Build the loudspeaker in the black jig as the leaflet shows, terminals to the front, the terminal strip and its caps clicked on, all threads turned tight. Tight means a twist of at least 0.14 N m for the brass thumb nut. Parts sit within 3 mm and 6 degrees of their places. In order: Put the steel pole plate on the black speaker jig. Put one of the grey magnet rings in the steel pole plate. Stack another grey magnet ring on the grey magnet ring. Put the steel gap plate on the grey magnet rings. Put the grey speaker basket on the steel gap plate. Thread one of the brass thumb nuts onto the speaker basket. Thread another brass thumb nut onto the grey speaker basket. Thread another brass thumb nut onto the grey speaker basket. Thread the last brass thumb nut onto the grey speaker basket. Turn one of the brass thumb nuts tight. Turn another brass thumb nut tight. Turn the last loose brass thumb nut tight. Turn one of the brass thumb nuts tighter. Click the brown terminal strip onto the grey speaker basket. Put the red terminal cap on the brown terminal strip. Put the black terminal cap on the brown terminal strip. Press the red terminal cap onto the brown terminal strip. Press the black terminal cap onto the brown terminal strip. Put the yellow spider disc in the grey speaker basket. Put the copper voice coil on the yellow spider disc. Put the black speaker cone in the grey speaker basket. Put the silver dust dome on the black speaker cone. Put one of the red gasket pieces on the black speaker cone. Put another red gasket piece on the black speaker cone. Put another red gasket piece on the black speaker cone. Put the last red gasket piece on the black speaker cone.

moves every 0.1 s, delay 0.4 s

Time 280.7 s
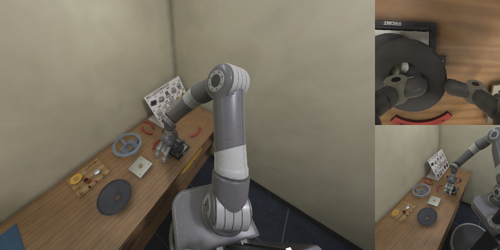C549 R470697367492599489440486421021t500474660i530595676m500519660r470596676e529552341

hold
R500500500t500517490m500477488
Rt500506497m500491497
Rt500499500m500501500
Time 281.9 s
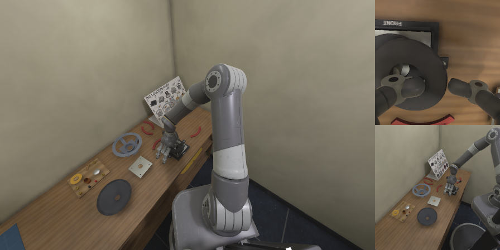C549 R470698367492599490440487421033t500470659i530598675m500526662r470598675e528553341

Ri500506495
Rt500501500r500503497
Ri500502498
Rr500502498
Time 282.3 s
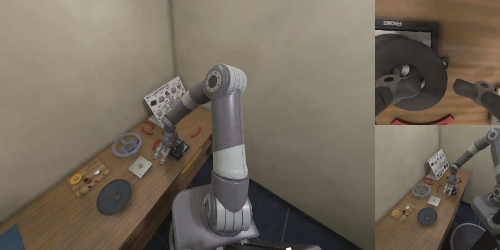C549 R470698367492599490440487421040t500467658i530622659m500530660r470622659e528553341

Rr500505496
hold
R501499501499500501500r500502498
R505495506498500502500
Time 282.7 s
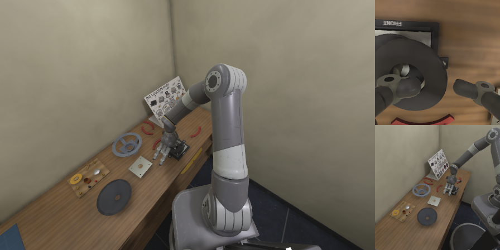C549 R470698367492599490440487421039t500468658i530624657m500530660r470621660e528553341

R510490513496500503500
R514485519494500504500
R517483522493500505500
R515485519494501505500
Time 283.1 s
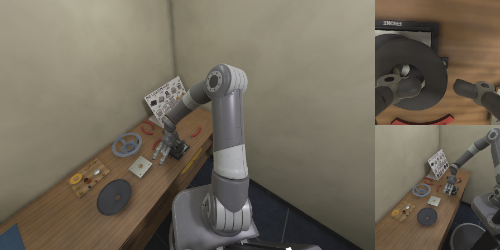C549 R471697369490599488440484421039t500468658i530624657m500530660r470625657e530553342

R510490513496501504500
R504495506498500502500
hold
hold
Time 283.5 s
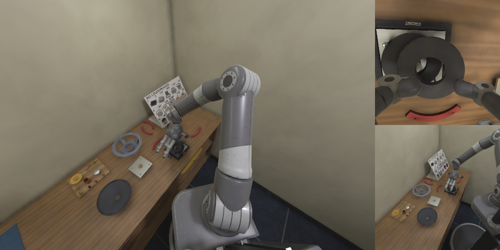C549 R477691376484597480441474423039t500468658i530624657m500530660r470625657e542556343

R500500500
Rt500493507i500496504m500507507r500495504
Rt500477517i500485512m500525517r500484512
Rt500456519i500474517m500546518r500474517
Rt500451511i500476515m500549509r500472516
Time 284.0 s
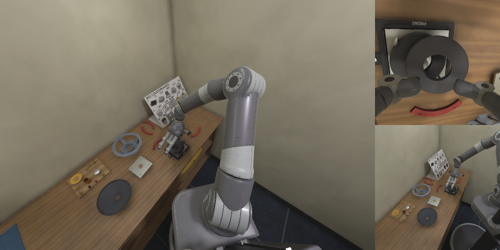C549 R478689378482596478442472424039t500468658i530624657m500530660r470625657e545557344

Rt500466503i500480510
Rt500481498i500489505m500514498
Rt500492498
hold
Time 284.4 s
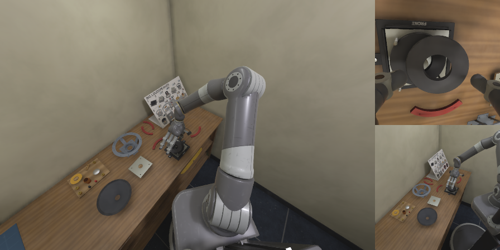C549 R478689378483596478442472424125t500427679i530602673m500576680r470600673e545557344

Rt500502499i500495501m500496500r500494501
R500502500t500511499i500487500m500488500r500487501
R499505499m500489500r500488500
R499506499t500509499i500490499m500490499r500490499
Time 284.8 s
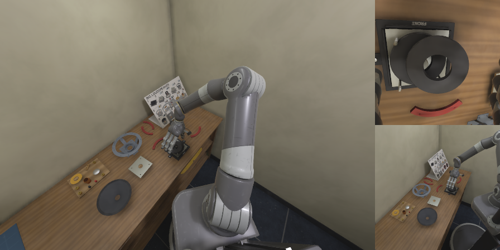C549 R478689378483596478442472424152t500408677i530591678m500590678r470591678e545557344

R499506499t500507499i500496499m500491499r500492499
R499505498t500507500i500495500m500496500r500496500
R499505498t500502500i500498500
R499505499t500509502i500491501m500493501r500492501
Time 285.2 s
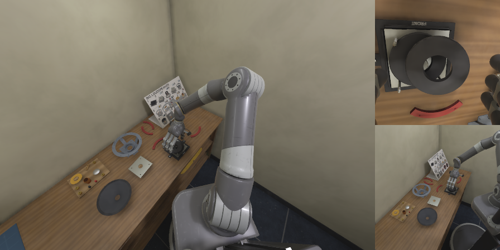C549 R478691378483596478442472424134t500420676i530577678m500577678r470576678e544558345

R499505499t500502500i500497500m500498500r500498500
R499505499t500503500i500498500m500499500r500498500
R499505498t500514501i500493501m500494501r500494501
R499504499t500499499i500501500m500501500r500502500
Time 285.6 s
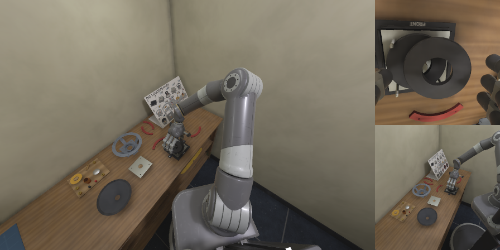C549 R477693377483596478442472424122t500426677i530571678m500571679r470571678e544559346

hold
Rm500504499
hold
hold
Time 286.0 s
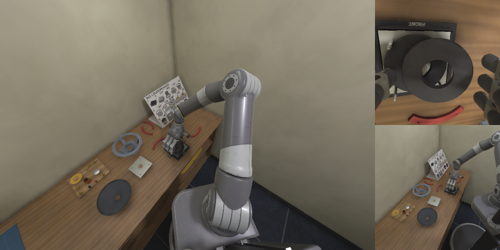C549 R477695377483596478442472424109t500434677i530566679m500567679r470566679e543560347

hold
R500503499
R499507498
R498509497
R499508498
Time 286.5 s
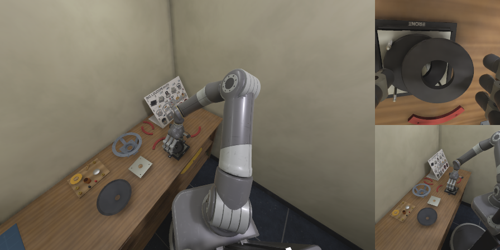C549 R477696377483596478442472424119t500428676i530570678m500570678r470570678e543560347

R500505499
hold
R500502500499500500500
hold
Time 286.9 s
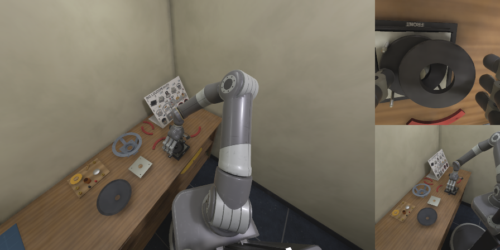C549 R476699376483596478442472424119t500428676i530570678m500570678r470570678e542562348

hold
Rt500505500i500496500m500496500r500497500
Rt500506500m500495500r500496500
Ri500496500m500495500
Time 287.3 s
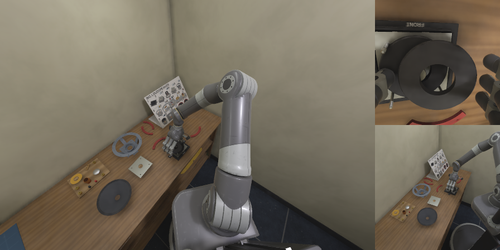C549 R476699376483596478441473424119t500428676i530570678m500570678r470570678e542562348

Ri500495500m500495500r500496500
Rm500495500r500496500
Rt500503500i500495500m500499500r500496500
Rt500499500i500495500m500502500r500496500
Ri500495500r500496500
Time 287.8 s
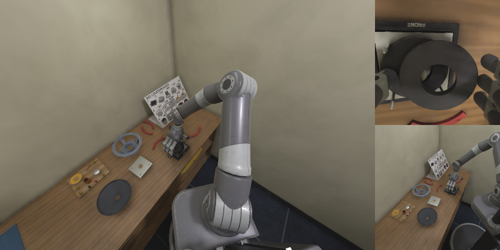C549 R476699376483596478441473424111t500431676i530566678m500566678r470567678e542562348

Ri500495500r500496500
Ri500495500r500496500
Ri500495500r500496500
Ri500495500r500495500
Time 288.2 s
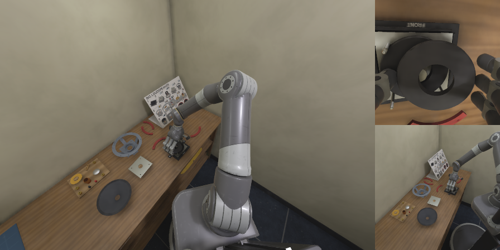C549 R476699376483596478441472424110t500432676i530558678m500565678r470561678e542562348

Ri500495500r500495500
Ri500499500r500495500
Rr500495500
Ri500501500r500495500
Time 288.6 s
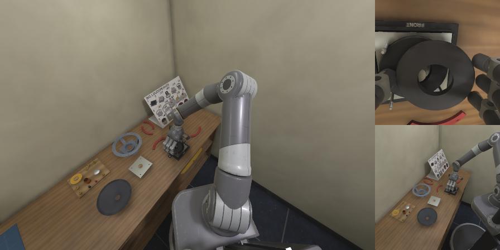C549 R476699376483596478442472424110t500431676i530553678m500565678r470556678e542562348

Rt500510501i500497500m500497501r500498500
Rt500524500i500490499m500490500r500492499
Rt500536497i500484498m500484500r500485498
Rt500538496i500481498m500484500r500481498
Rt500539496i500479498m500483500r500479498
hold
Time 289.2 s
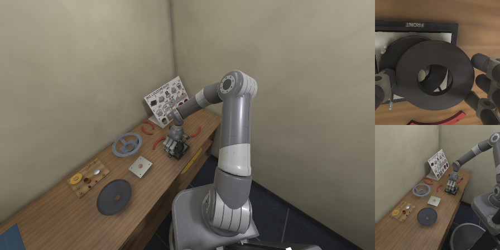C549 R476699376483596478442472424107t500433676i530553678m500563678r470553678e542562348

hold
R501495501503500498500
R503491503506500495500
R505491506510500492500
R507496508512500490500
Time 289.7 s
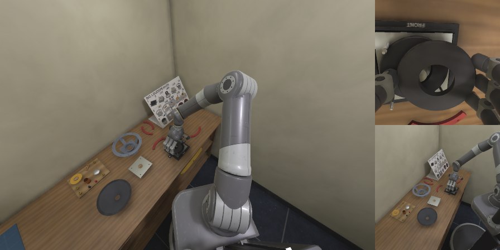C549 R476699376483596478442472424102t500436676i530553678m500561678r470553678e542562348

R505497508511500492500
R504497506509500494500
R503497503
hold
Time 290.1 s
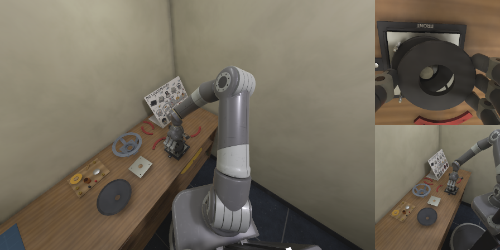C549 R479697379495600493439491421102t500436676i530553678m500561678r470553678e534555343

hold
hold
hold
R499502499
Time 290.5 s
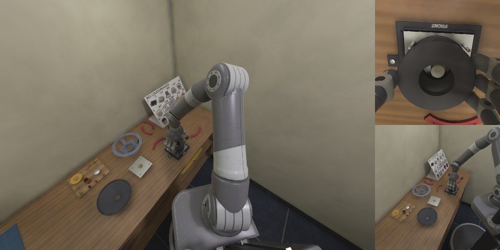C549 R480697380499600499439498421102t500436676i530553678m500561678r470553678e529551340

R498506498501500500500
R498508498
R499508499
R501510500
R501512500
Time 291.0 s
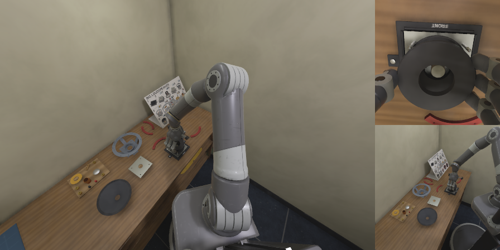C549 R480698380499600499439498421102t500436676i530553678m500561678r470553678e528552340

R500511500
R500507500
R500503500
hold
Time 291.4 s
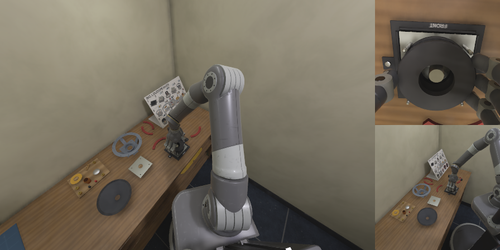C549 R479703380499600499439499421102t500436676i530553678m500561678r470553678e526555343

hold
Rt500529498i500484499m500487500r500484499
Rt500510500i500494500m500496500r500494500
Rt500499500i500501500m500501500r500501500
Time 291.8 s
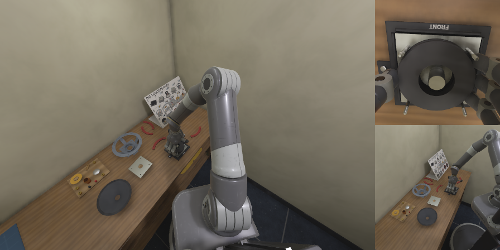C549 R479706380499600499439499421102t500436676i530553678m500561678r470553678e525556344

Rt500498500i500502500m500502500r500502500
R501500500t500497500i500503500m500503500r500503500
Rt500497500i500504500m500504500r500504500
Rt500490500i500516500m500510500r500516500
Rt500495500i500514500m500508500r500514500
Ri500509500m500503500r500509500
Rt500501500m500498499
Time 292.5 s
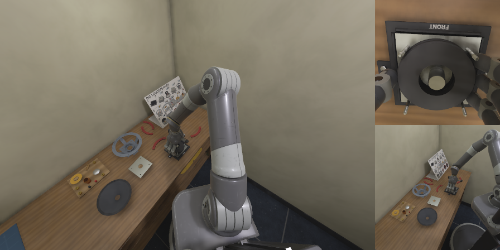C549 R479706380499600499439499421111t500431675i530558678m500566678r470558678e525556344

Rm500498500
Rm500499500
hold
hold
hold
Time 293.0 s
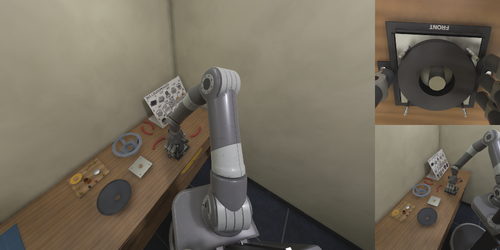C549 R480706380499600499439499421118t500428676i530570678m500570678r470570679e525556344

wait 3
R500498500
R500488500
R500477499
R500474499
R500478500
R500488501
hold
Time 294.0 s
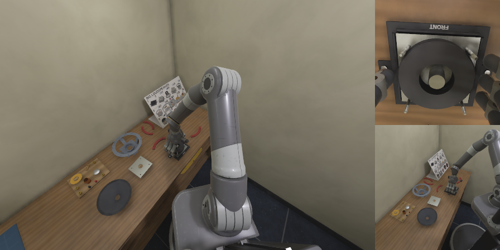C549 R480702380499600499439499421118t500428676i530570678m500570678r470570679e527553341

hold
R490497494t500496501i500505500m500505500r500505500
R478493487500499500500
R467491479500498499500t500497500
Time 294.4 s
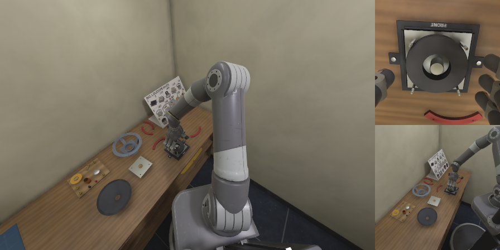C549 R479694380499600500439499421118t500428676i530570678m500570678r470570679e528550338

R461491475500498499500
R458492475500498500500
R457494474500498500500
R458497474499498500500
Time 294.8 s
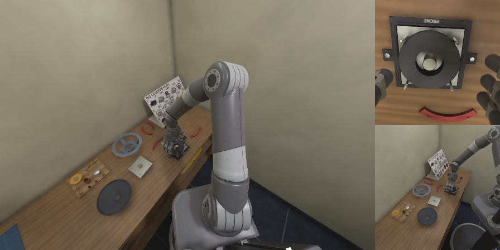C549 R473693376499600499440499420126t500424676i530574679m500574678r470574679e523548336

R457499474499498500500
R457501474500498500500
R457502473500498500500
R457504474500498501500
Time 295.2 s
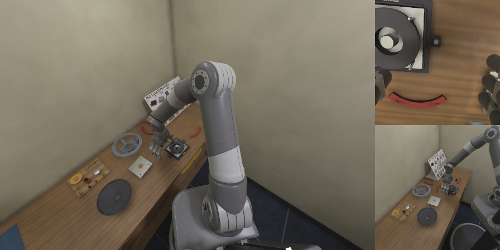C549 R454690365500600499442499418127t500424676i530574678m500574678r470574679e512548334

R459507475500498501500
R462515476500498500500
R467522480500498500500
R479524487
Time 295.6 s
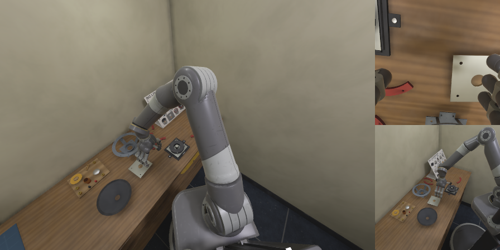C549 R435690353500600499444499417127t500424676i530574678m500574678r470574679e500551332

R492521495500499501500
R500512499
hold
hold
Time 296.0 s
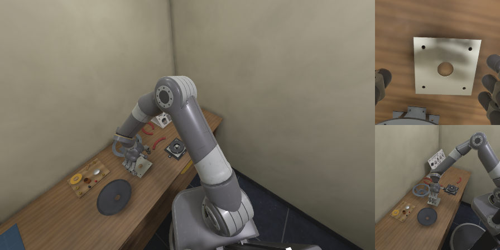C549 R420698344501600499447499415127t500424676i530574678m500574678r470574679e487559332

hold
hold
R500508500
R500516500
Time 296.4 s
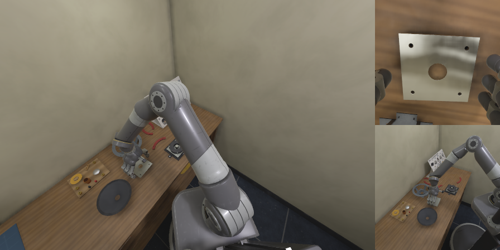C549 R419702343500600499447499415127t500424676i530574678m500574678r470574679e486561333

R500517501
R500513501
R501507500
hold
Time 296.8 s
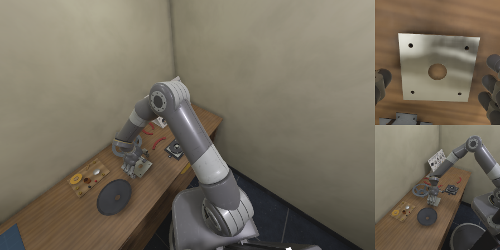C549 R419705343500600499447499415127t500424676i530574678m500574678r470574679e484563334

hold
Rt500507500i500497500m500496500r500497500
Ri500496500
Rm500495500r500497500
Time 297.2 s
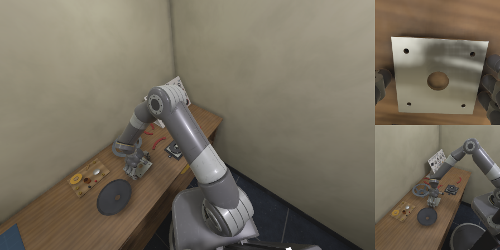C549 R419709343500600499447499415127t500424676i530574678m500574678r470574679e483565335

Rt500502500i500496500m500495500r500496500
Ri500496500m500495500
Rt500501500i500496500m500495500r500496500
Rt500502500i500496500m500501500r500496500
Rt500501500i500496500m500501500r500496500
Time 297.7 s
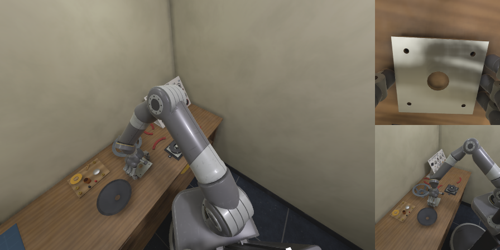C549 R419709343500600499447499415115t500430676i530569678m500568678r470569679e483565335

Rt500499500i500501500m500499500r500501500
Rt500512502i500494501m500492501r500495501
Rt500525501i500487501m500485501r500488501
Rt500535499i500481501m500480501r500481501
hold
Rt500534497i500480500m500479500r500481500
hold
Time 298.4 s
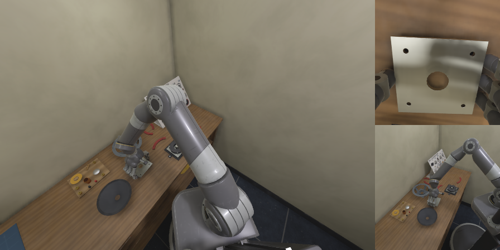C549 R419709343500600499447499415110t500433677i530566679m500566678r470566679e483565335

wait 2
R500489501
R502478502
R511469507500501501500
R524465513
R533468520500501500500
R538476523500502500500
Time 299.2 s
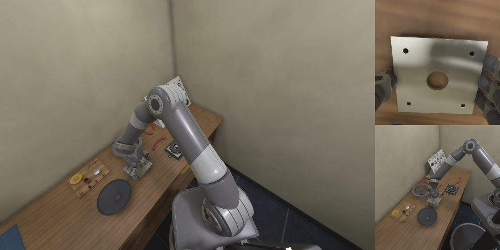C549 R419707343500600499447499415109t500433676i530566678m500566678r470566679e485562334

R540483524e535486504
R542487525500502499500e533490504
R543491526500503499500e530492502
R543493526e528493501
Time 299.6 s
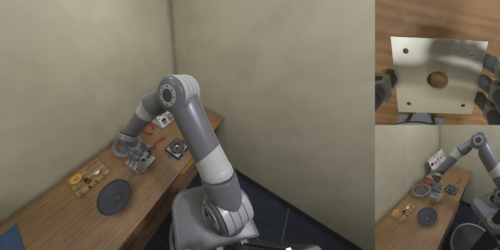C549 R432693351499600499445499416109t500433676i530566678m500566678r470566679e499552333

R543495526500502500500e526495502
R544497527500502499500e525497503
R543498526500502499500e524499503
R543500526500502500500e524500503
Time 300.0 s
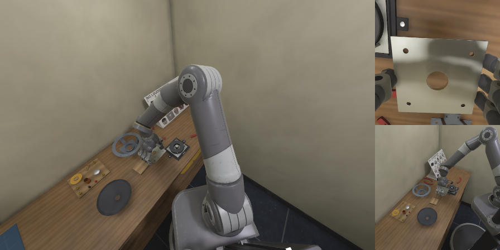C549 R448689361499600499443499418109t500433676i530566678m500566678r470566679e513548334

R540506524500502500500
R535512521500502499500
R521517512
R507518504
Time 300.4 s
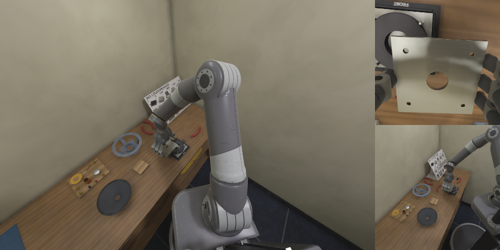C549 R470689374499600499441499419109t500433676i530566678m500566678r470566679e525547335

R500511500
hold
R500498500
hold
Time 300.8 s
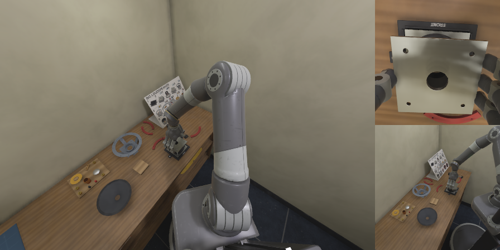C549 R480697380500600499439499420109t500433676i530566678m500565678r470566679e528551340

hold
R500501499
R500504499501501501500
R500504499
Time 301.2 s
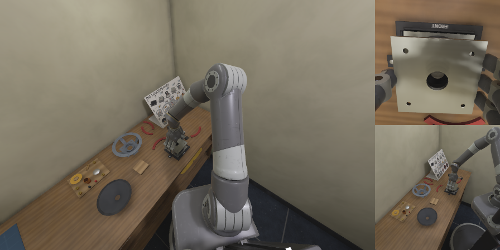C549 R480698380500600499439499420109t500433676i530566678m500565678r470566679e527552340

R500502500500500500500
R500501500
hold
hold
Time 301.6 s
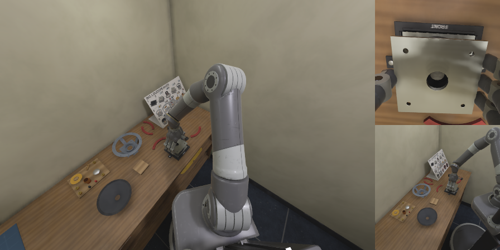C549 R480699380500600500439500421109t500433676i530566678m500565678r470566679e527553341

hold
R501501499
R501505499
R500507499
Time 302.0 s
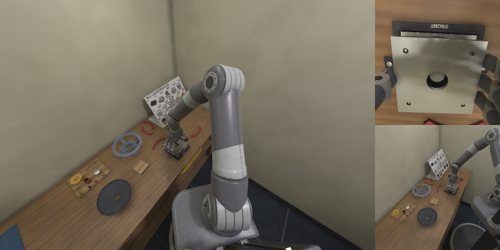C549 R480700380500600499439499421109t500433676i530566678m500565678r470566679e527553342

R500506500
R500503499
hold
hold
hold
